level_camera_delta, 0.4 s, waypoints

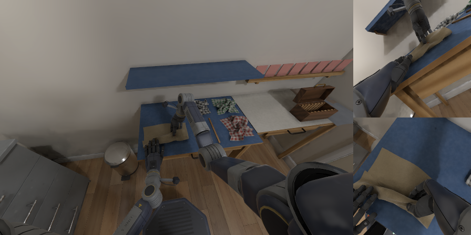R -19 613 406, -12 71 -70, -24 66 71, 6, tips 15 35 124, 21 57 125, 4 56 125, -13 65 122, -28 53 109. L -110 673 275, -7 87 49, 13 50 -86, 29, tips 56 -104 74, 27 -143 97, 4 -153 102, -18 -144 98, -40 -123 85. Base. Head -9 49. Camera 1443, 0 75 66, 100 0 0

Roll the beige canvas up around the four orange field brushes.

R500500500500500500499t500500500i500500500m500499499r500501500l500500500 L500502500i500500500m500500500r500500500l500500501 B500500500 E499500
